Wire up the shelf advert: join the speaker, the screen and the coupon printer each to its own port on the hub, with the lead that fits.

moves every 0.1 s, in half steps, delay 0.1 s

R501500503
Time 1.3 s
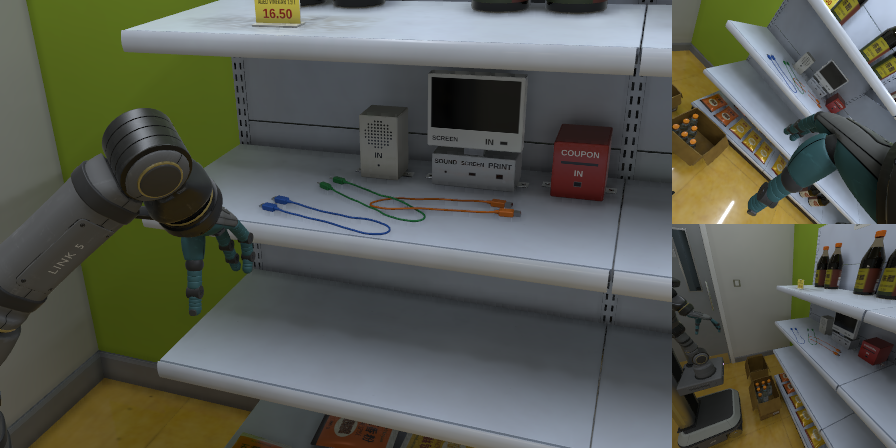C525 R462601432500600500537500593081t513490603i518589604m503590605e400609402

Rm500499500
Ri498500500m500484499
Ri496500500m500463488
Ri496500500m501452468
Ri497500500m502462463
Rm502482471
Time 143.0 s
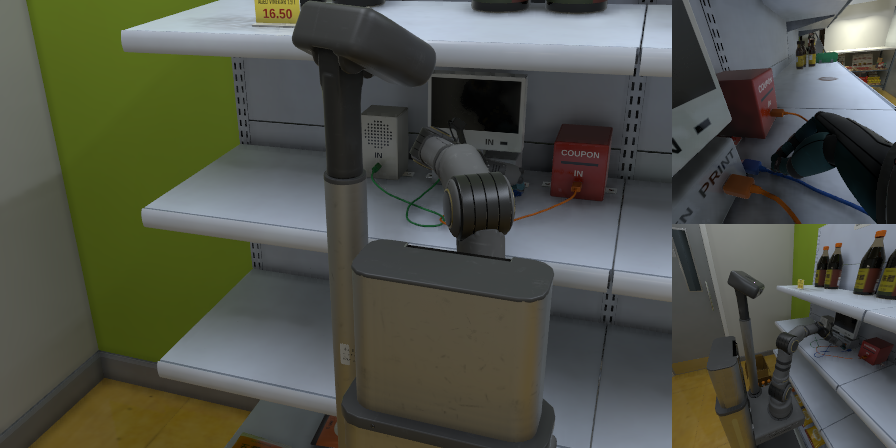C525 R579640589538564566587500450000t509533605i515538604m505537555e544607492

Rm500500504
Rm500500506
Rt504513496i502491496m500500502
Rt503509498i501494498m500500498
R504500502500494500500t503505499i500498499m500500499
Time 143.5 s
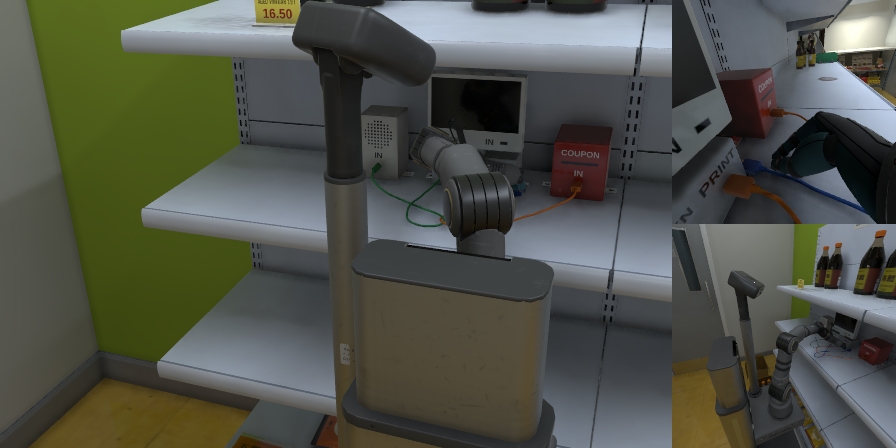C525 R579641590539564566587499450000t510535604i515541605m505537559e544607492

R505504502502488501500t502497500i499505501m500500502
R508508506501488503500t502493500i499509501m500500505
R508514510t502493500i499510501m500500505
R509518515i499509500
R510522517t501498500
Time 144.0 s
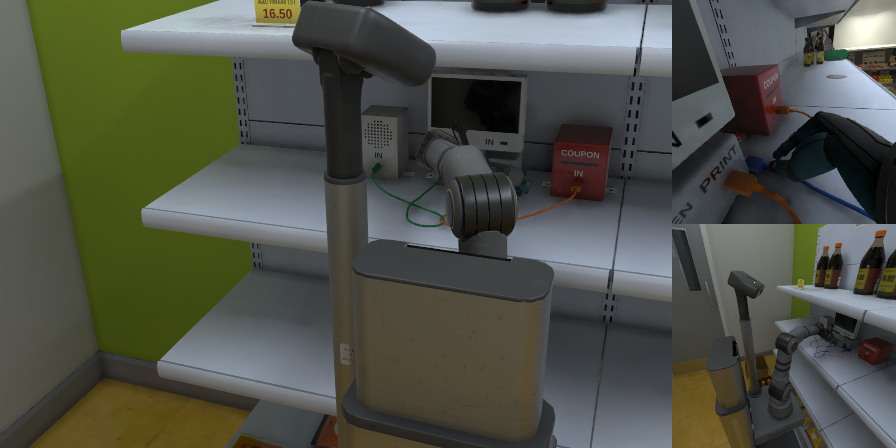C525 R579642591534564569589501455000t512529605i514546606m505537562e545607491

R508520517i500503499
R508518517
R506514511
R503510508i499500500
hold
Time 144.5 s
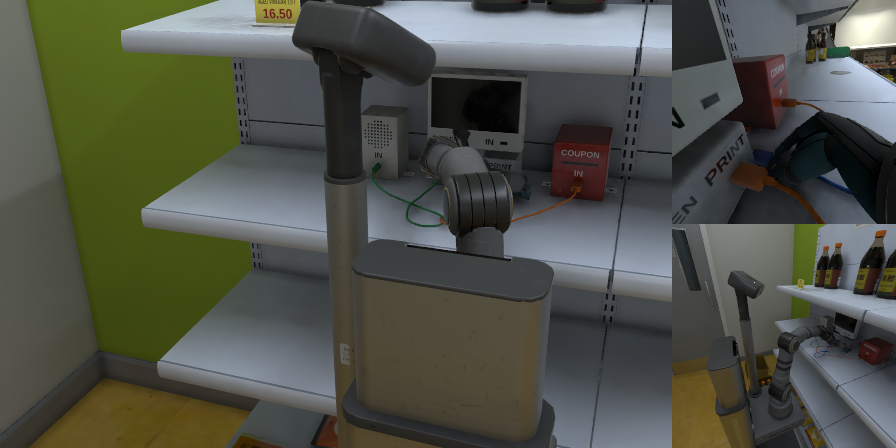C525 R581646594534564569589501455004t513528605i514551606m505537563e544608495

hold
R502502501t500503500i501496500
Rt500505500i501494500
hold
Rt499505500i500494499
R502500501t499503499
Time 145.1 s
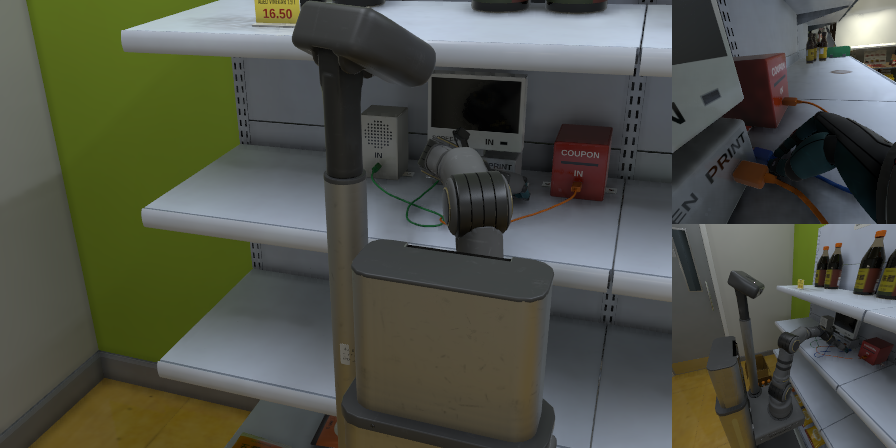C525 R581647594534564569590501455000t514531605i514547606m505537563e544608495

Rt499508497i501491497m500500498
Rm500500497
Rt499506498i501493498
R501500498m500500497
R499500493m500500497
R496500485
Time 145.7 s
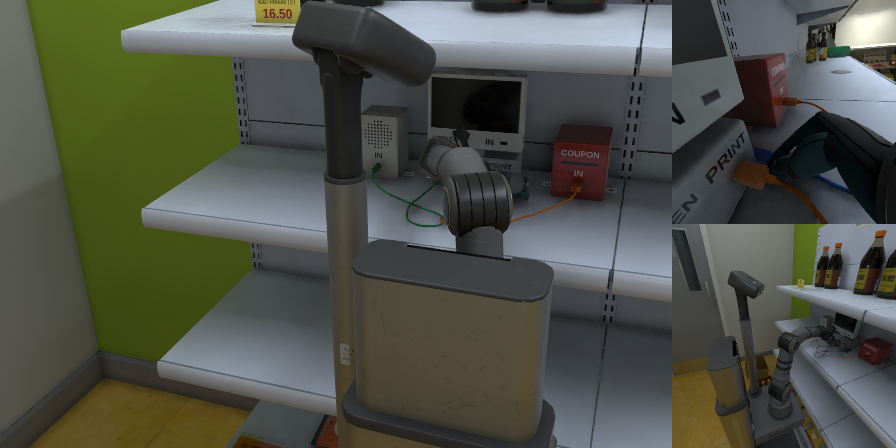C525 R581647594534564569589501455000t514531605i514546606m505537560e544608495

R493500477
R490500469
R489498466
R490496469
R494490475
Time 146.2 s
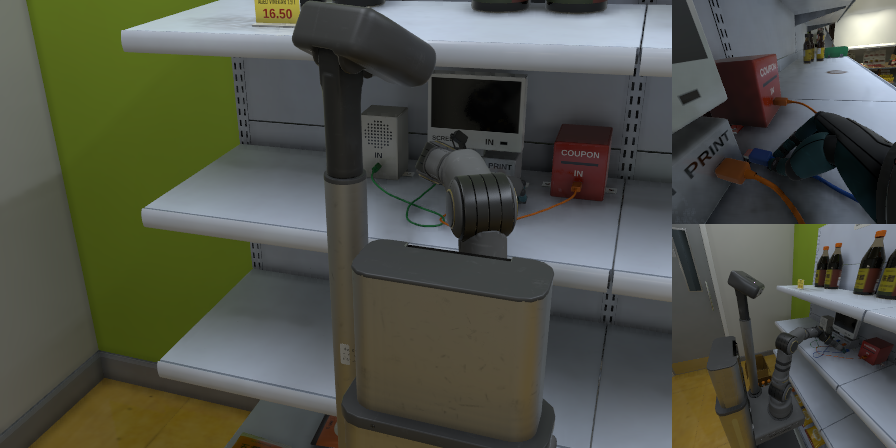C525 R579647589534564569590501456000t513531605i514545606m505537557e545607490

R495484482
R498480490
R498478495
R501478498
R500478500
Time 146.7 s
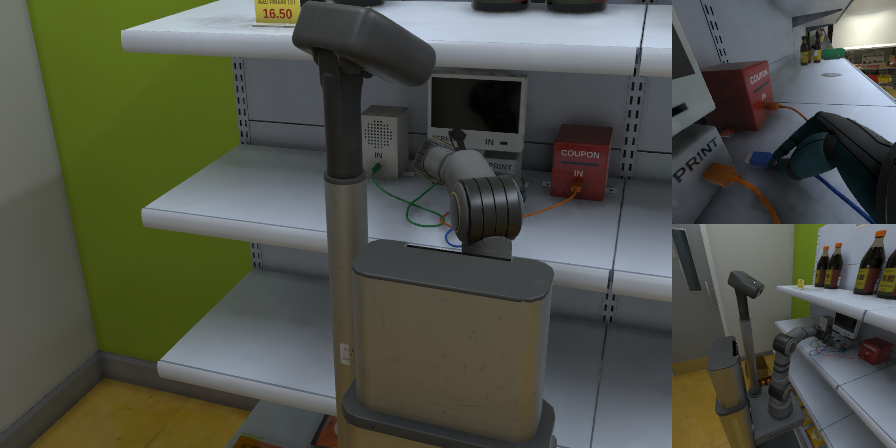C525 R578644585534564569590501455000t513531605i514545606m505537557e545606486

R502486501
R502492501
hold
hold
hold
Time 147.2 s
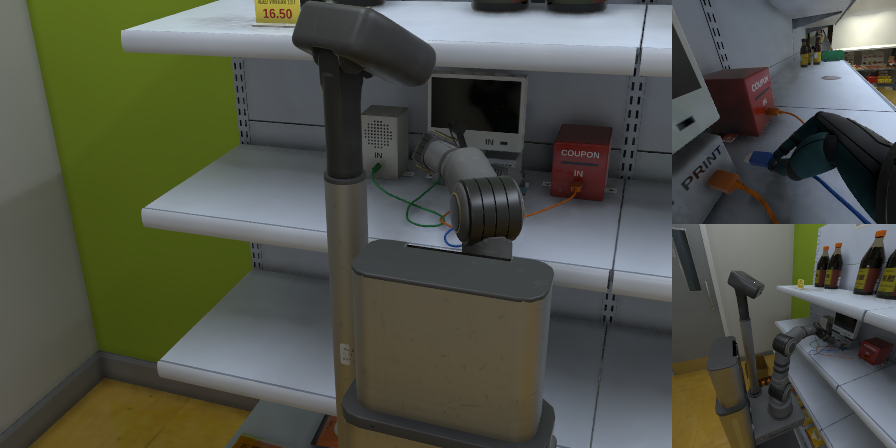C525 R577641585534564569589501455000t513531605i514545606m505537557e545606486

R500492500501500498500
R498482499
R494464499505498498500
R489450500507498499500
R481438503512496499500
R475434506513496499500
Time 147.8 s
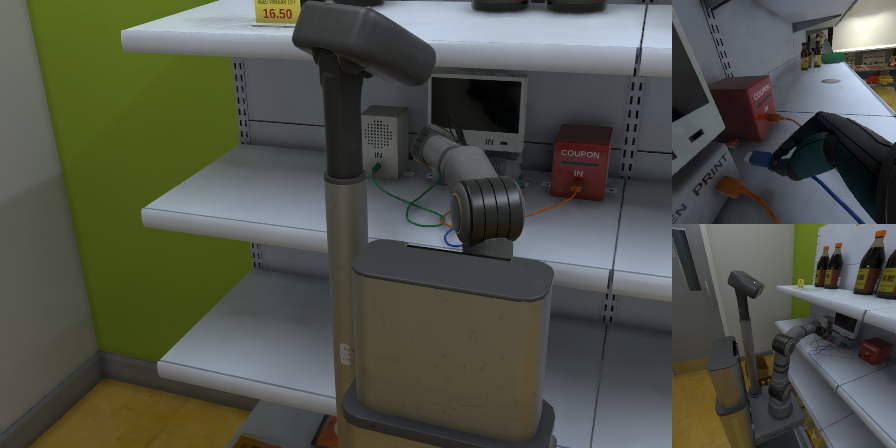C525 R576635585534562570590501456000t513531605i514545606m505537557e546606485

R474442510515498500500
R476456514513498499500
R486472518509500500500
R493484516
R497492512
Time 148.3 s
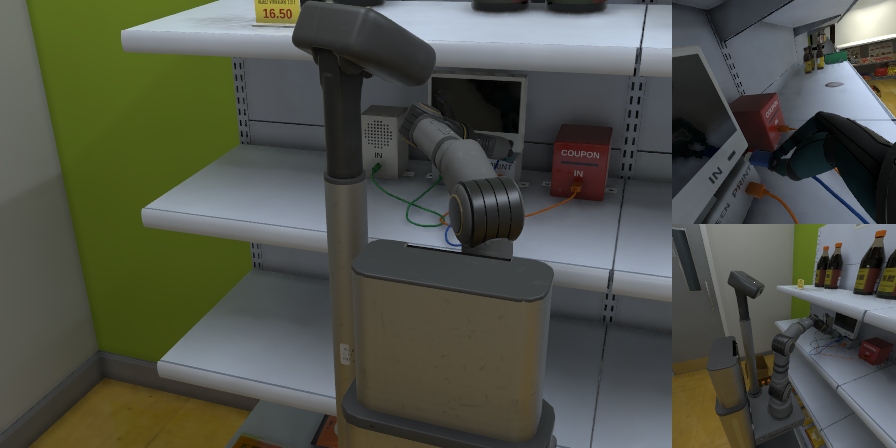C525 R571624588533555577591504458000t513531605i514545606m505537557e545606485

R500498504502500501500
hold
hold
hold
hold
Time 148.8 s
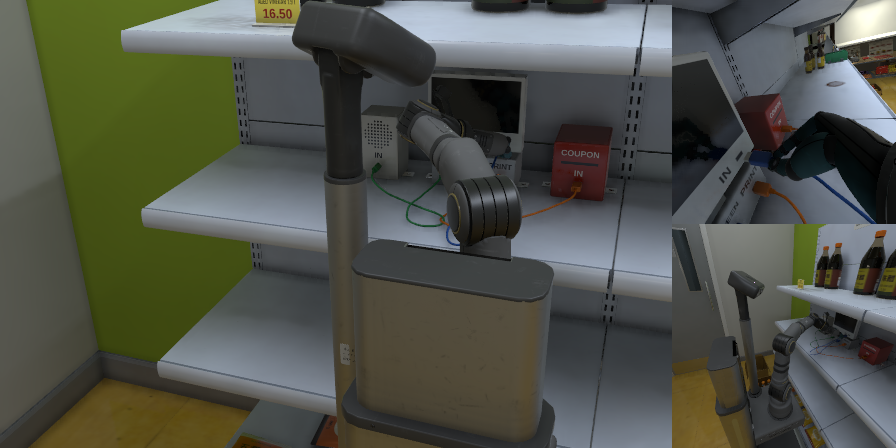C525 R570623589533554577590505458000t513531605i514545606m505537557e545606486

R504498506494502504500
R504496511490502508500
R507496514490502508500
R508498512
R507500508
hold
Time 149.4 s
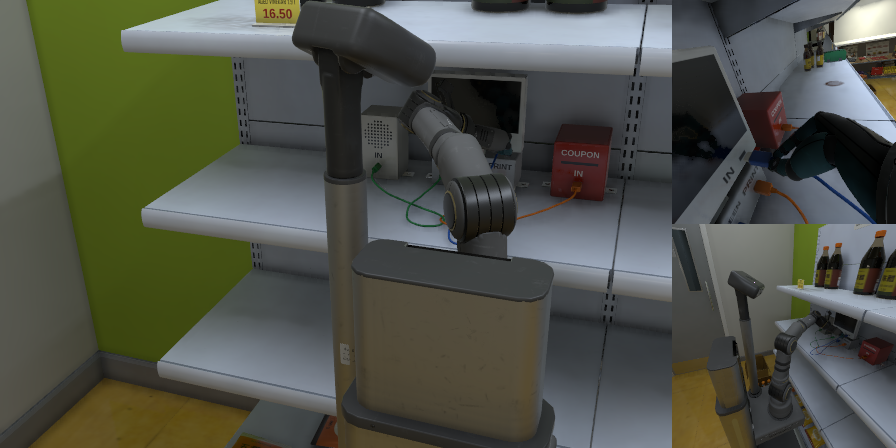C525 R571622591532560574590507456000t513531605i514545606m505537557e544607490

hold
hold
R501500503
R502500505
R504500506
R506498507
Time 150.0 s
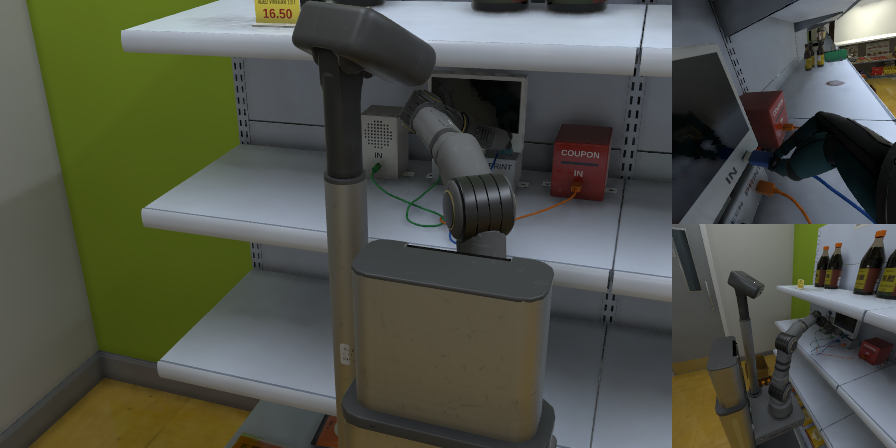C525 R571623592531560574590507456000t513531605i514545606m505537557e544607491

R506498507
R505498509
hold
R504502506
hold
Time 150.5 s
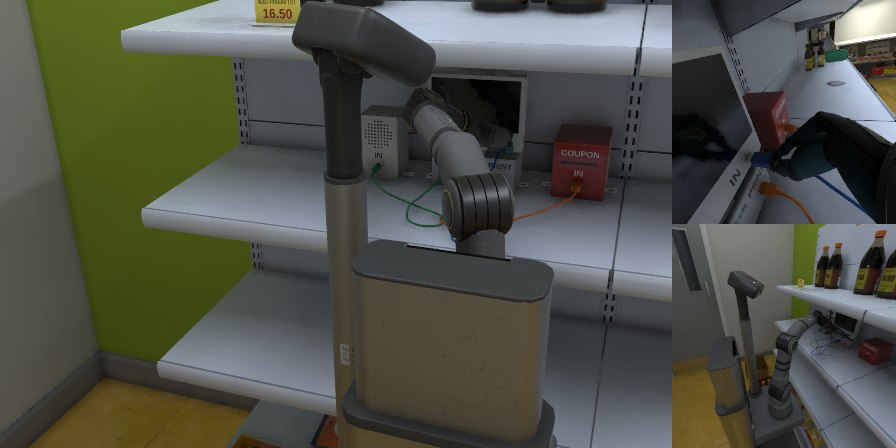C525 R572622593531560574590507456000t511532604i514545606m505537557e544607492

Rt502506499i501493498
Rt502507498m500500499
Rt503507498i502492497
Rt503508498i502491497m500500498
R500500500
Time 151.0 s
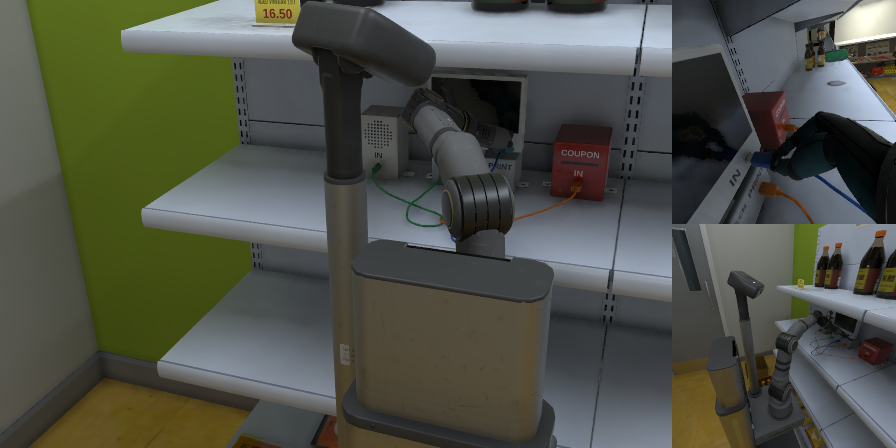C525 R572622593531560574590507456000t511532604i514545606m505537556e544607492

R501500498i501491497
R499500497
R502500496t502507498i501492497
Rt502505498i501494498
Rm500500501
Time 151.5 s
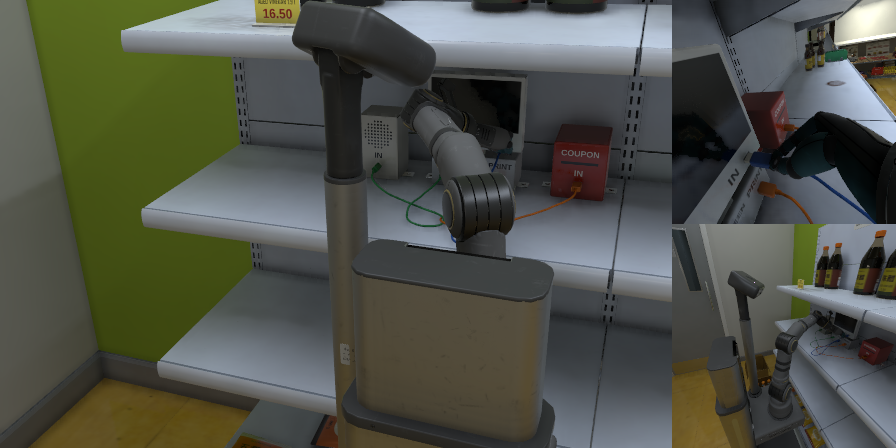C525 R572622592531560574590507456000t512533605i514544606m505537555e544607491

hold
Rm500500502
hold
hold
R501500503503500499500
R501500503505500498500
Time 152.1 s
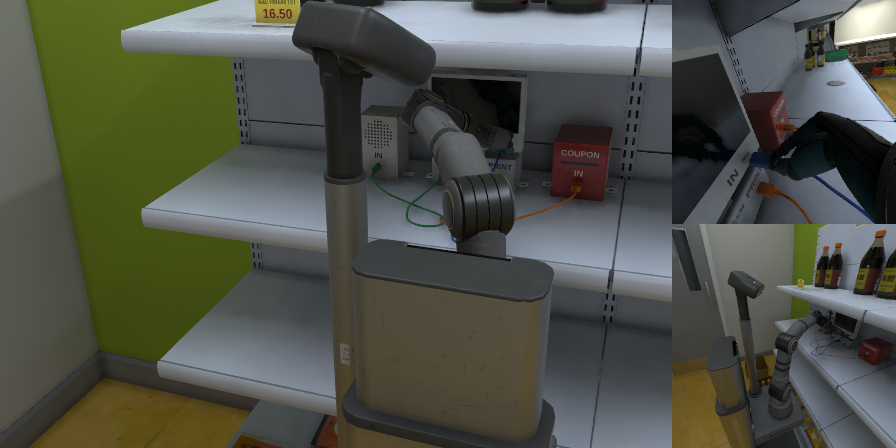C525 R572622592531560574590507456000t512532604i515544606m505537557e544607491

R501502503508502497500
R501502503511502496500
R501502503511502496500
R501500503511502496500
R500502504511504494500
